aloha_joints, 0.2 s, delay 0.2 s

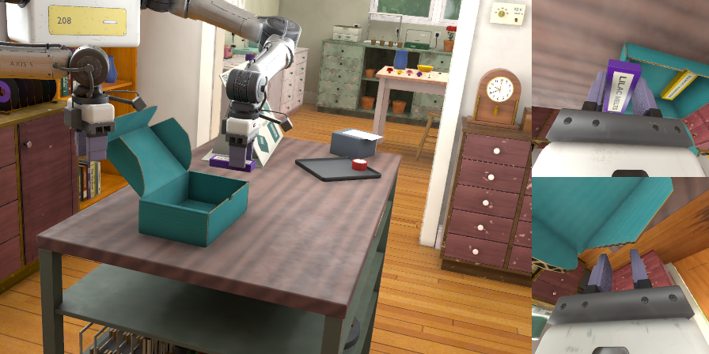R joints 64 41 -78 107 69 -90 -31, 485 -177 1032, 0 0 -100, 100 8 0, 30. L joints 72 36 -94 93 75 -76 94, 529 174 986, -1 0 -100, 57 -82 -1, 41. Torso joints 488. Base. Camera 1555 -657 1371, -71 63 -31, 64 76 8
[1.259, 0.628, -1.649, 1.625, 1.302, -1.335, 1.646, 0.44, 1.109, 0.712, -1.363, 1.859, 1.213, -1.569, -0.536, 0.32, 0.488, 0.000, 0.000, 0.000]

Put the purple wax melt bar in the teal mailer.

[1.265, 0.336, -1.645, 1.377, 1.317, -1.347, 1.630, 0.39, 1.108, 0.711, -1.363, 1.860, 1.213, -1.568, -0.535, 0.32, 0.488, 0.000, 0.000, 0.000]
